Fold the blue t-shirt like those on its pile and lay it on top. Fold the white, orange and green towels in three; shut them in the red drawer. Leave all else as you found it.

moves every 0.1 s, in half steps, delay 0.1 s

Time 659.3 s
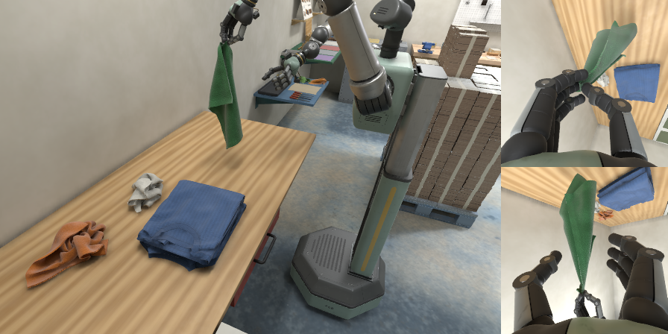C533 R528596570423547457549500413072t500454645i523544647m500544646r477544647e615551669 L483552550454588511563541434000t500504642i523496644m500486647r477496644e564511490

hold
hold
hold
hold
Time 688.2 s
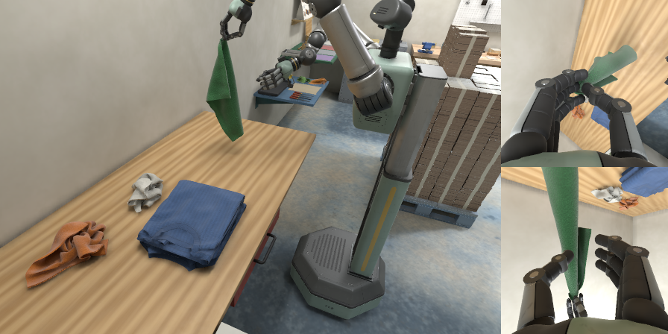C533 R518598573413540473530500404033t500474645i523525647m500524647r477525647e610539658 L480552573452586515586550486000t500504642i523496644m500486647r477496644e561514509

hold
hold
hold
hold
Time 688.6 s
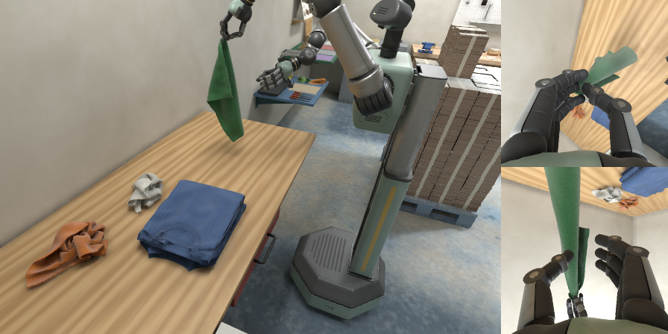C533 R518598573413540473530500404033t500474645i523525647m500524647r477525647e610539658 L480552573452586515586550486000t500504642i523496644m500486647r477496644e561514509

hold
hold
hold
hold
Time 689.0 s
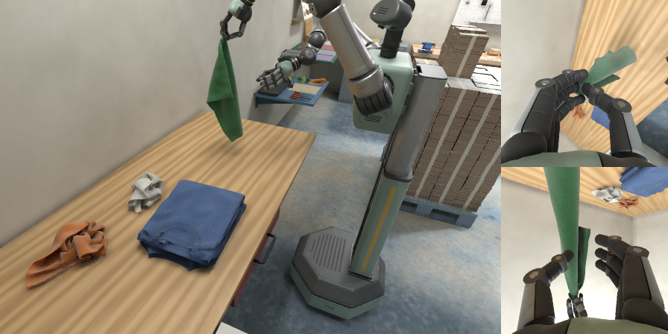C533 R518598573413540473530500404033t500474645i523525647m500524647r477525647e610539658 L480552573452586515586550486000t500504642i523496644m500486647r477496644e561514509

hold
hold
hold
hold
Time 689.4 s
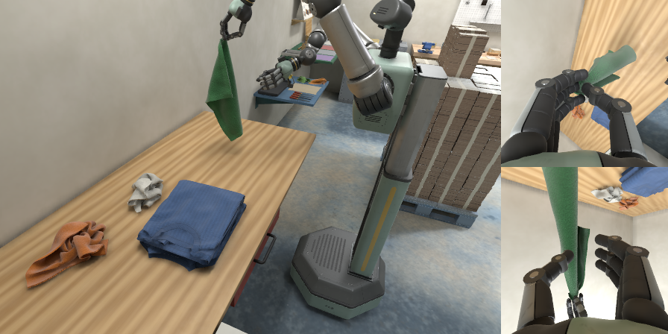C533 R518598573413540473530500404033t500474645i523525647m500524647r477525647e610539658 L480552573452586515586550486000t500504642i523496644m500486647r477496644e561514509

hold
hold
L502498497499504502500
L502498497496506502500
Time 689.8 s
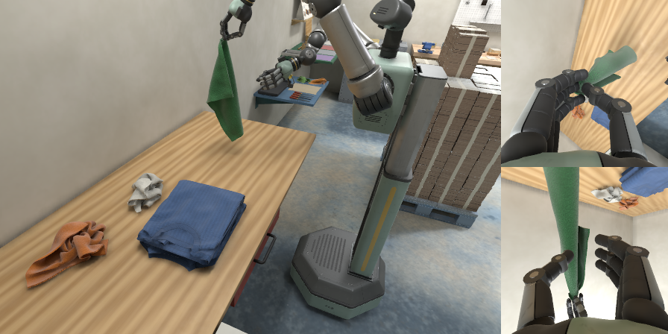C533 R518598573413540473530500404033t500474645i523525647m500524647r477525647e610539658 L480552573452586515586550486000t500504642i523496644m500486647r477496644e561514509

L504498498493510502500
L504498498490516503500
L504498498488524503500
L503498500486528504500
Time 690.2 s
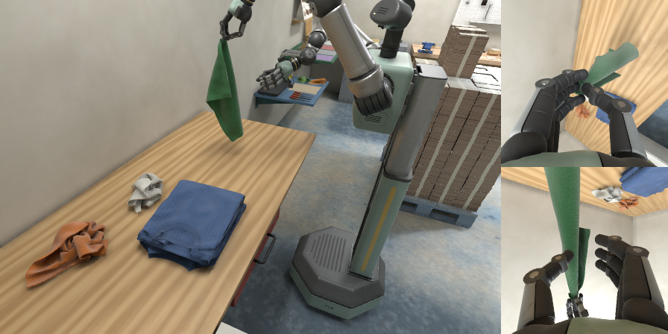C533 R518598573413540473530500404033t500474645i523525647m500524647r477525647e610539658 L480552573452587515583550476000t500504642i523496644m500486647r477496644e562514509

L501500498482532506500
L502500497479538507500
L504498498478542508500
L504498498475546508500e513494506
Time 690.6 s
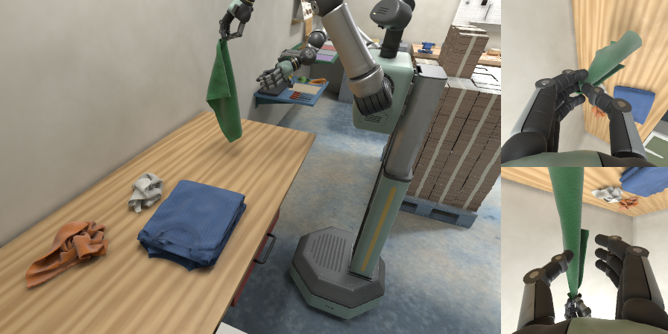C533 R518598573413540473530500404033t500474645i523525647m500524647r477525647e610539658 L480553573452587515574549454000t500504642i523496644m500486647r477496644e563513509

L504498498474550507500
L504498498471552508500
L502498497470556509500e498502506
L502498497468560511500e490506503
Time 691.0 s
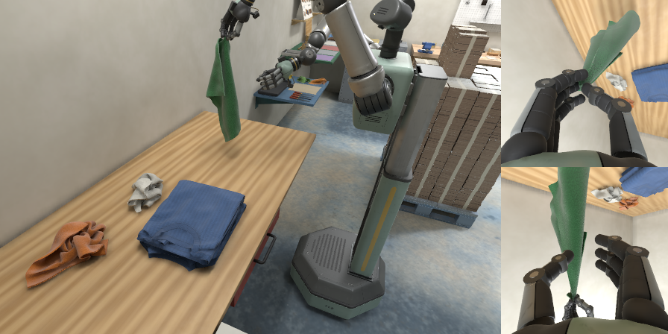C533 R518598573413540473530500404033t500474645i523525647m500524647r477525647e610539658 L480552573453587515544538419000t500504642i523496644m500486647r477496644e566511509

L501498498466564511500
L502500497464566513500e498502506
L504498498464568513500e492504504
L504498498462570513500
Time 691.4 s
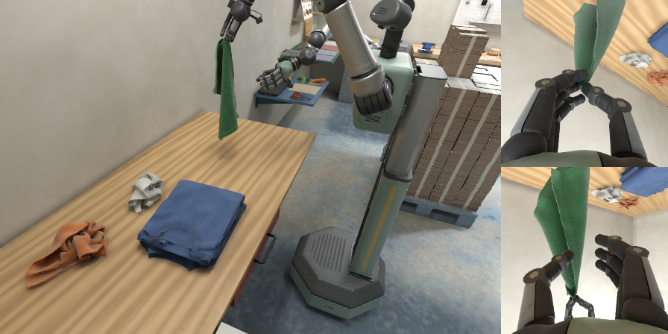C533 R517598573413540473530500404033t500474645i523525647m500524647r477525647e610539658 L480552573452587515497516401000t500504642i523496644m500486647r477496644e566512509

L502498497459572513500e498504509
L504498498460574512500
L501498498460574512500e496504505
L501498498459576513500e493506505
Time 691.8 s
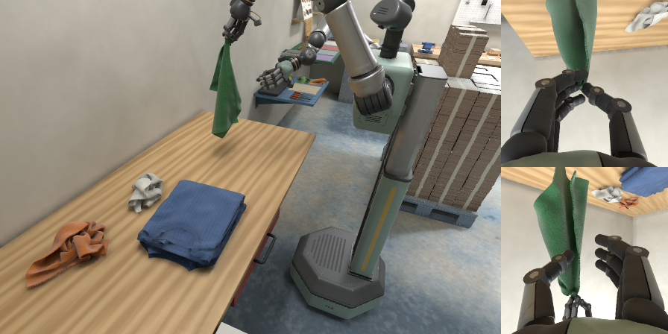C533 R518598573413540473530500404033t500474645i523525647m500524647r477525647e610539658 L480552573453587515445485418000t500504642i523496644m500486647r477496644e566511509

L504500498459578513500e493506505
L504500498459576513500
L502498497458576515500e498502506
L504496498458578515500e491506505
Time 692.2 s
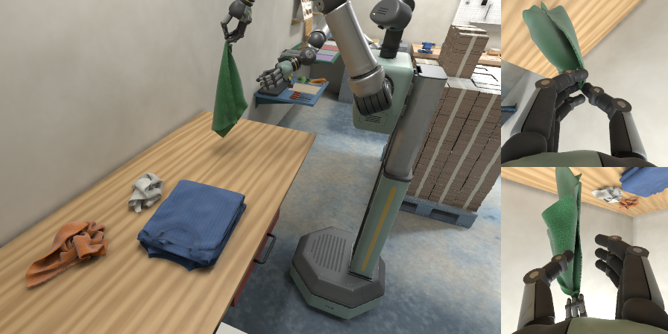C533 R518598573413540473530500404033t500474645i523525647m500524647r477525647e610539658 L480553573453587515414459469000t500504642i523496644m500486647r477496644e566511509

L504498498459578513500
L502500497459578513500e495502506
L502498497459576513500e491506508
L501498498459574513500e494506508
